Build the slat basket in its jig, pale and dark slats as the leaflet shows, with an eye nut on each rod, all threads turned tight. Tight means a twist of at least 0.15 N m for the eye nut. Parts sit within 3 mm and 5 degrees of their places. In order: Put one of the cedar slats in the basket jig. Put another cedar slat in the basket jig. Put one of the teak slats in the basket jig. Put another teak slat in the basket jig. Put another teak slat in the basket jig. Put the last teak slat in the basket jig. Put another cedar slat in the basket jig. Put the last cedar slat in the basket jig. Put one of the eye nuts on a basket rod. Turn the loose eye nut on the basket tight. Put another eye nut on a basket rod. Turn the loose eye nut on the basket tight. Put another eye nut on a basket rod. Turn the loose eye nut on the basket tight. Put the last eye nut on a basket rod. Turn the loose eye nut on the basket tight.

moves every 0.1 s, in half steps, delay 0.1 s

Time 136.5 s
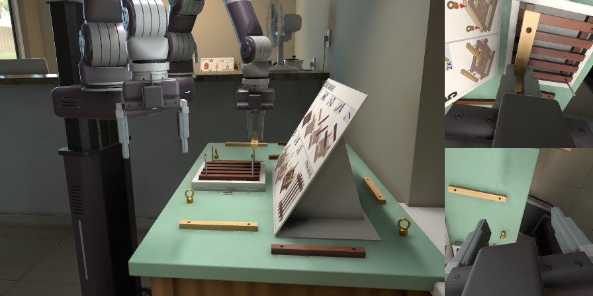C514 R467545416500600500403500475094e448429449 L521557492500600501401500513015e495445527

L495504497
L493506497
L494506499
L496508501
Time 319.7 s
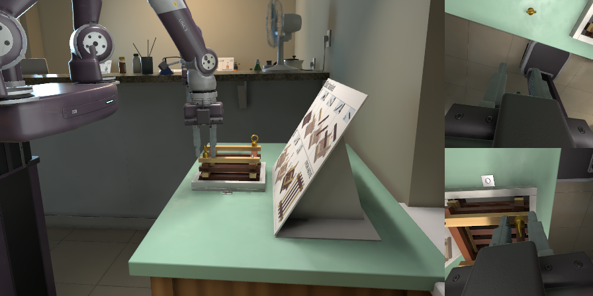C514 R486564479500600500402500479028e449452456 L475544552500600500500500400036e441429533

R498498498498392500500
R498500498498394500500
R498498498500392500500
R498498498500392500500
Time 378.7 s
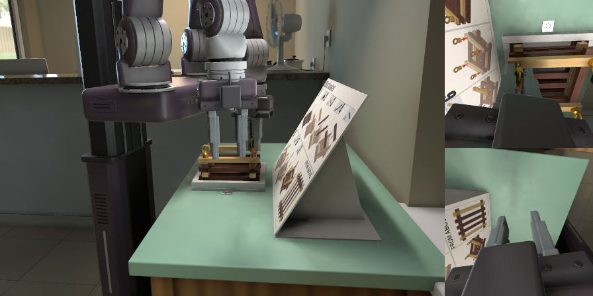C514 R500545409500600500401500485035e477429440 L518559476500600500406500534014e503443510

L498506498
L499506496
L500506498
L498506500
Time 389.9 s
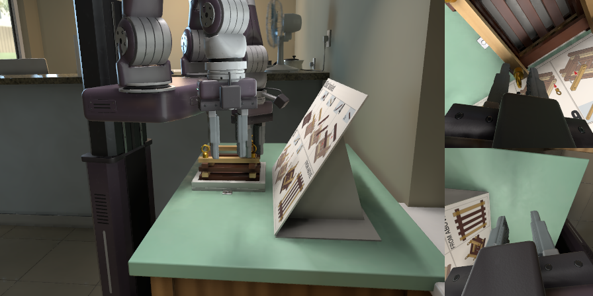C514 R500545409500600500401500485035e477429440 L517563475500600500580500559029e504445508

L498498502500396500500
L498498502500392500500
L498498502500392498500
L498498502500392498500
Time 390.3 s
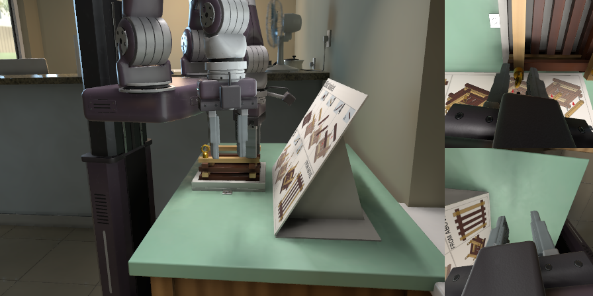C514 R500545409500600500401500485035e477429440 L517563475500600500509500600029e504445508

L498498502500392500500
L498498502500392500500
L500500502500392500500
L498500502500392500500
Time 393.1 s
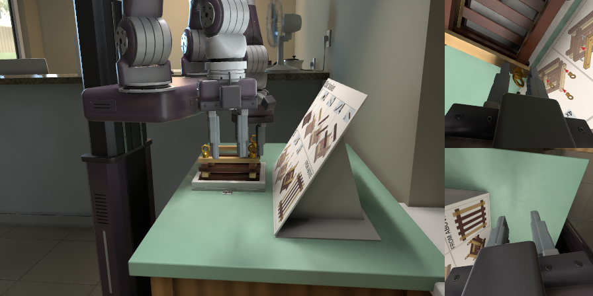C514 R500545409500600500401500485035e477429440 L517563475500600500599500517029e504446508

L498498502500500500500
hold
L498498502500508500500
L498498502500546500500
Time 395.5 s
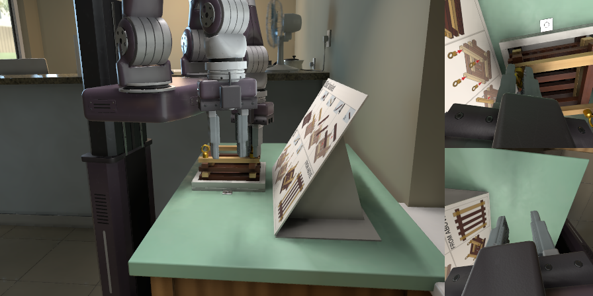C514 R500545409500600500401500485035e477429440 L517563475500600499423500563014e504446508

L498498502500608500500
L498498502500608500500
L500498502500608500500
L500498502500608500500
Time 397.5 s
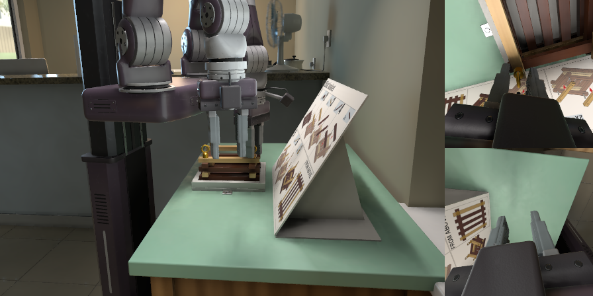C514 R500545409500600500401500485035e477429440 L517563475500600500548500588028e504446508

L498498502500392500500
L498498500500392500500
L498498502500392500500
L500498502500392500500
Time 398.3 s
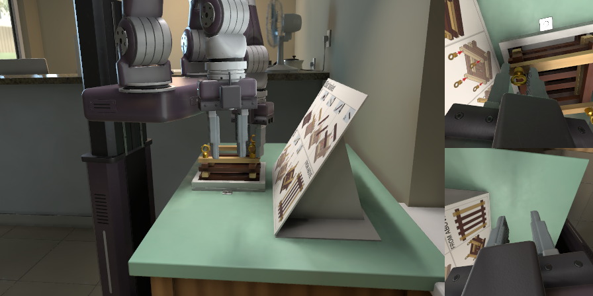C514 R500545409500600500401500485035e477429440 L517563475500600500404500529028e503446508

L498500502500394500500
L498498502500392500500
L498498502498392500500
L498498502498392500500
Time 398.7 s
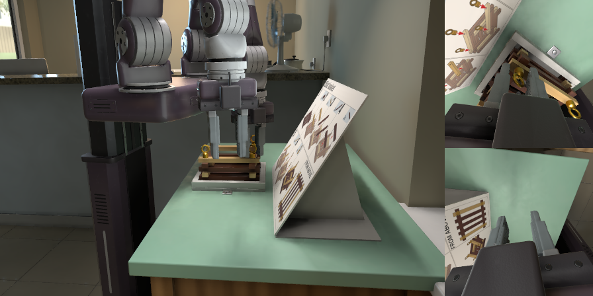C514 R500545409500600500401500485035e477429440 L517563475500600500414500449028e503446508

L500498502500392500500
L500498502500392500500
L498500502500392500500
L498498502500392500500
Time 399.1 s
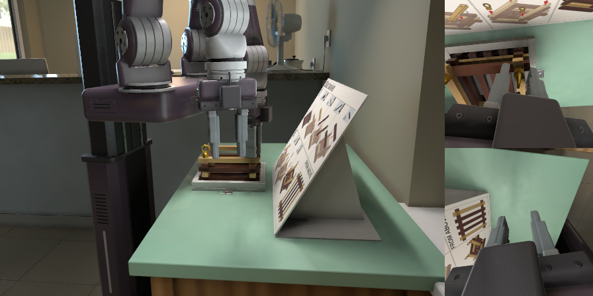C514 R500545409500600500401500485035e477429440 L517563475500600500480500402028e504446508

L498498502500394498500
L498498502498392498500
L498498502498392500500
L498498502500392500500
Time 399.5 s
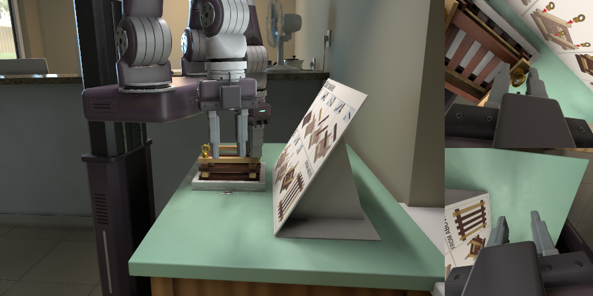C514 R500545409500600500401500485035e477429440 L517563475500600500559500419028e504446508

L498500502500392500500
L498500502500394500500
L500498502500392498500
L500498502500398498500
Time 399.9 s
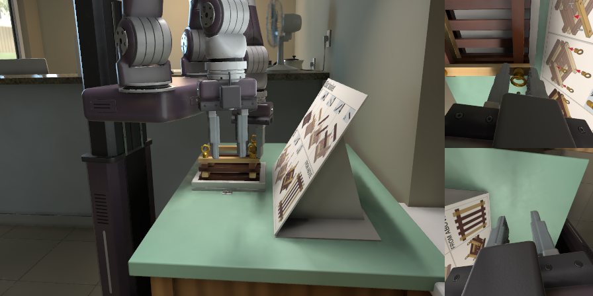C514 R500545409500600500401500485035e477429440 L517563475500600500599500490028e504446508

L498498502500438500500
hold
hold
hold
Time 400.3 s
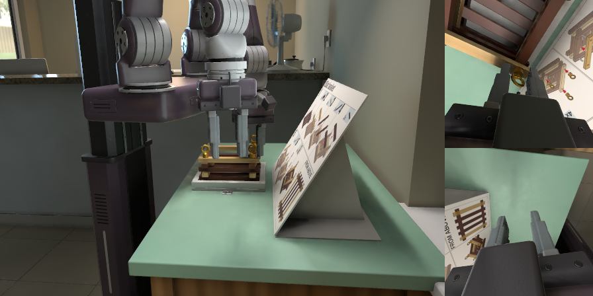C514 R500545409500600500401500485035e477429440 L517563475500600500599500517028e504446508

L498498502498500498472
hold
L498500502500500500500
hold
L498500502500526500500
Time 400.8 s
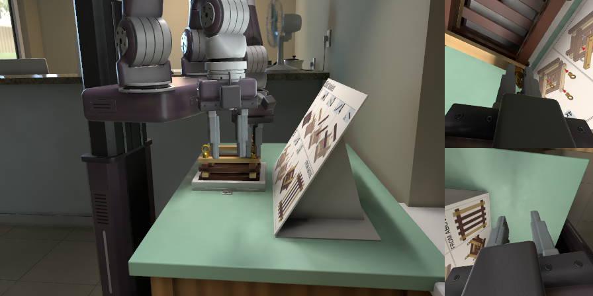C514 R500545409500600500401500485035e477429440 L517563475500600499598500517014e503446508

L498500502500570500500
L498500502500598500500
L498498502500606500500
L498498502500608500500
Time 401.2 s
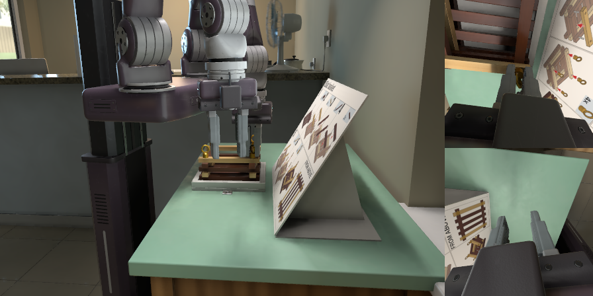C514 R500545409500600500401500485035e477429440 L517563475500600499593499463014e503446508

L498498502500608500500
L498498502500608500500
L498498502502608500500
L498498502502606500500
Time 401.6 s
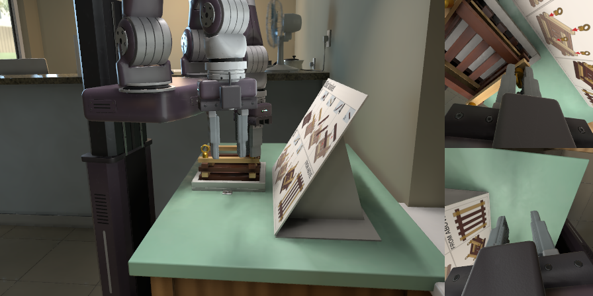C514 R500545409500600500401500485035e477429440 L517563475500600499534499406014e503446508

L498498502500608500500
L499498504500608500500
L499498504502608500500
L498498502502608500500
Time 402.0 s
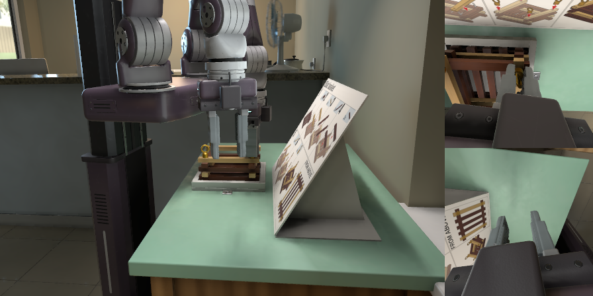C514 R500545409500600500401500485035e477429440 L517563475500600499463499407014e503445508

L498498502500608500500
L498498502500608500500
L498498502500608500500
L498498502500608500500
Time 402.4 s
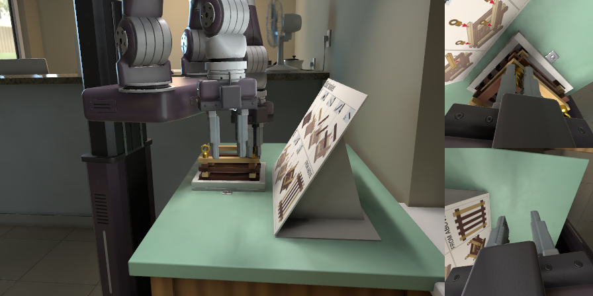C514 R500545409500600500401500485035e477429440 L517563475500600499406500465014e504446508

L498498502500606500500
L500498502502606500500
L500498502502608500500
L500498502500608500500
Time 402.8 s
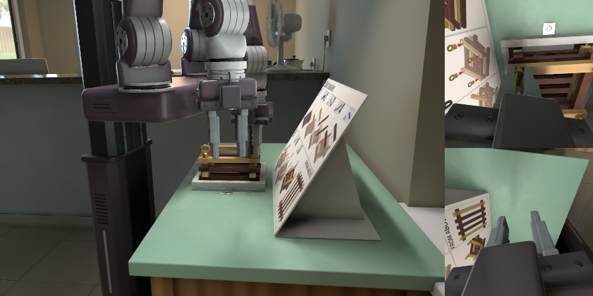C514 R500545409500600500401500485035e477429440 L517563475500600500411500545014e504446508

L498498502500608500500
L498498502500608500500
L500498502500610500500
L500498502500608500500
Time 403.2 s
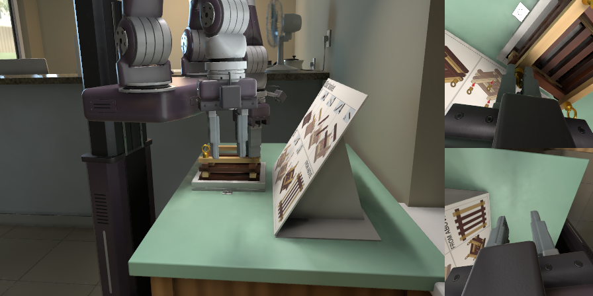C514 R500545409500600500401500485035e477429440 L517563475500600500484500599014e504446508

L500498502500608500500
L500498502500608500500
L500498502500606500500
L500498502500582500500
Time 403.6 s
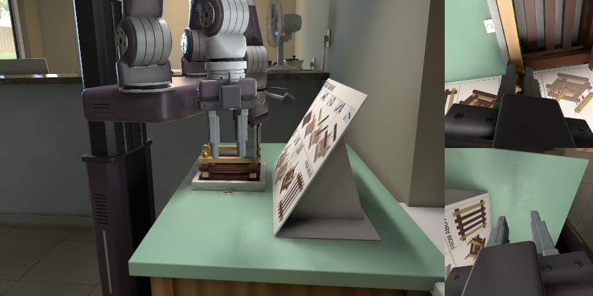C514 R500545409500600500401500485035e477429440 L517563475500600500554500584014e504446508

L498498502500540500500
hold
hold
L500498502500500500514
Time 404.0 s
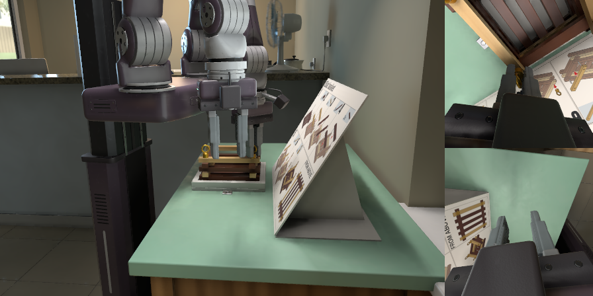C514 R500545409500600500401500485035e477429440 L517563475500600500581500558014e504446508

hold
L498500502
hold
L498498502500492500500
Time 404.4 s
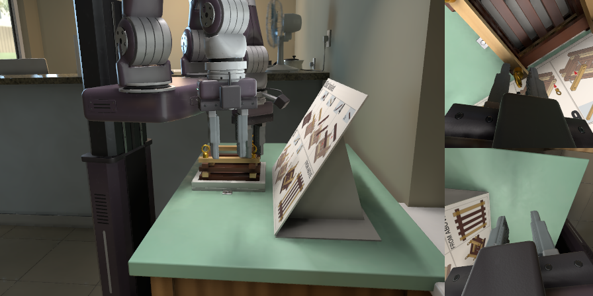C514 R500545409500600500401500485035e477429440 L517563475500600500581500558028e504446508

L498498502500454500500
L498498502500412500500
L498498502500394498500
L498498502500392498500
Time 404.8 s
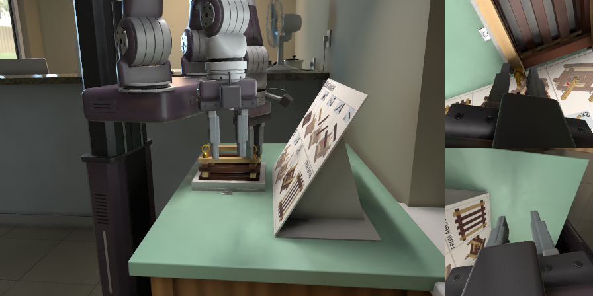C514 R500545409500600500401500485035e477429440 L517563475500600500548500588028e504446508

L498500502498392500500
L500500502498392500500
L500498502500392500500
L498498502500392500500
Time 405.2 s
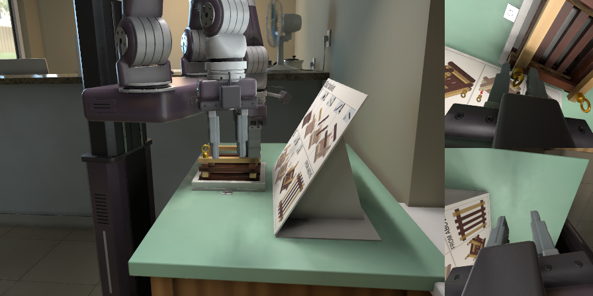C514 R500545409500600500401500485035e477429440 L517563475500600499476501597028e504446508

L498498502500392500500
L498498502500392500500
L498498502500392500500
L498500502500392500500
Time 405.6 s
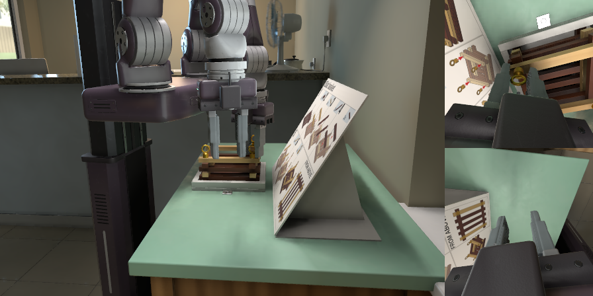C514 R500545409500600500401500485035e477429440 L517563475500600499408500538028e504446508

L498500502500392500500
L498498502500394500500
L498498502500392500500
L498498502500392500500
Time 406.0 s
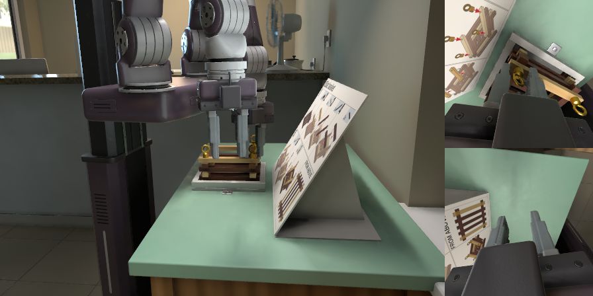C514 R500545409500600500401500485035e477429440 L517563475500600500406500467028e504446508

L500498502500392500500
L500498502498392500500
L498500502498392498500
L498498502500392500500
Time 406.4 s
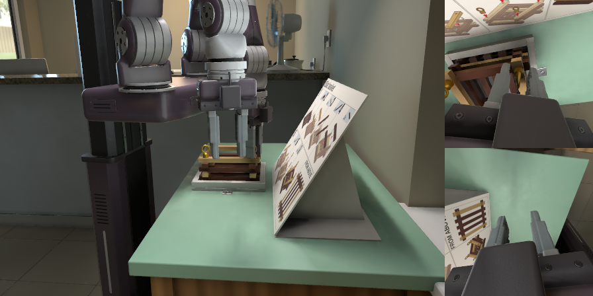C514 R500545409500600500401500485035e477429440 L518563475500600499471499404028e504446508

L498498502500392500500
L498498502500392500500
L498500502500392500500
L500498502500392498500
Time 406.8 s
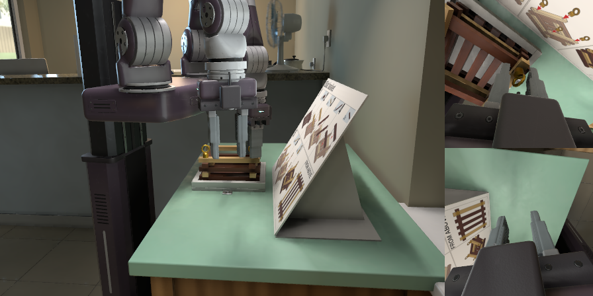C514 R500545409500600500401500485035e477429440 L517563475500600500551500414028e504446508

L498498502500394498500
L498498502498394500500
L498498502498392500500
L498498502500398500500
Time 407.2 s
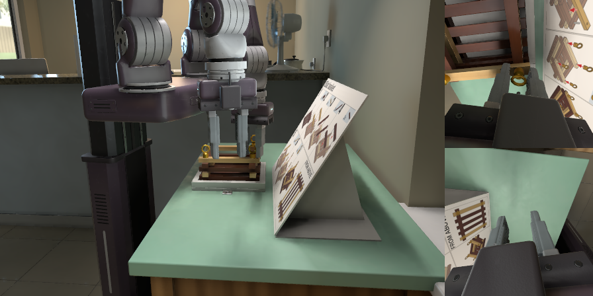C514 R500545409500600500401500485035e477429440 L517563475500600499598500480028e504446508

L498500502500438500500
L498500502500480498500
hold
hold
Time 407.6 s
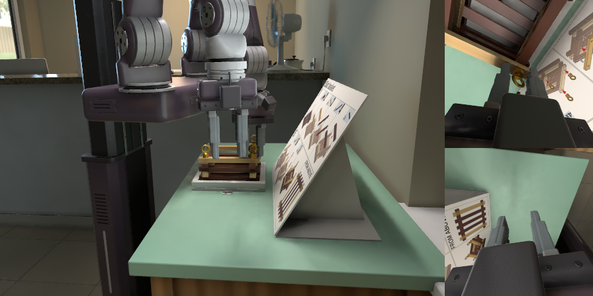C514 R500545409500600500401500485035e477429440 L517563475500600500598500519028e504446508

L500498502500502500472
hold
L498498502500500500500
hold
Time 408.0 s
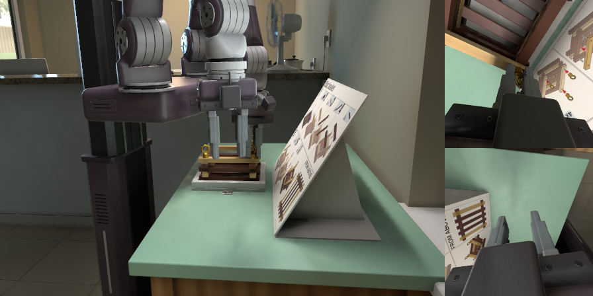C514 R500545409500600500401500485035e477429440 L517563475500600500598500518014e504446508

L498498502500508500500
L498498502500546500500
L498498502500586500500
L498498502500604500500
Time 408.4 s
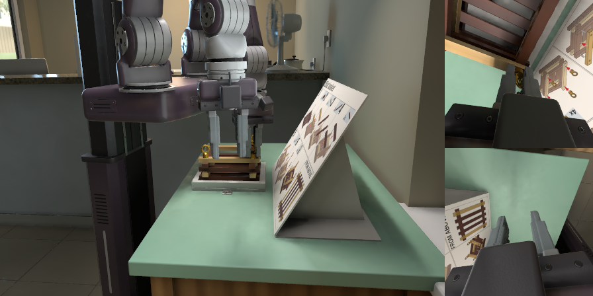C514 R500545409500600500401500485035e477429440 L517563475500600500600500502014e504446508

L498498502500608500500
L498498502500608500500
L498498502500608500500
L498498502500608500500
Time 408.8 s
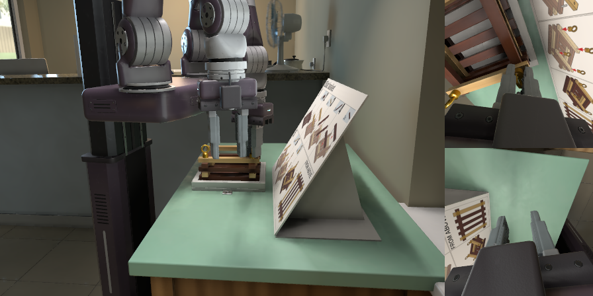C514 R500545409500600500401500485035e477429440 L517563475500600499562499422014e504446508

L499498504500608500500
L499498504500608500500
L498498502502608500500
L498498502502608500500
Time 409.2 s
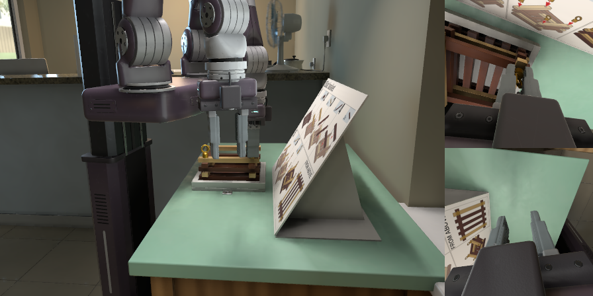C514 R500545409500600500401500485035e477429440 L517563475500600499484499401014e504446508

L498498502502608500500
L499498504502608500500
L499498504500608500500
L498498502500608500500
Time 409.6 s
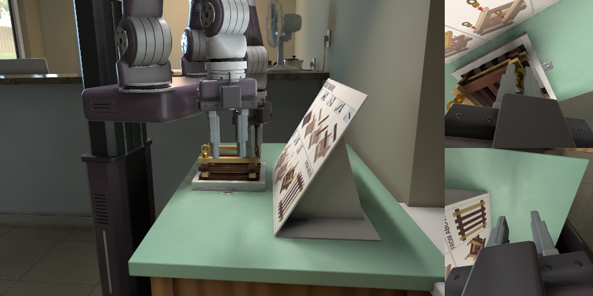C514 R500545409500600500401500485035e477429440 L517563475500600499422500437014e504446508

L498498502500608500500
L498498502500608500500
L500498502500608500500
L500498502500608500500
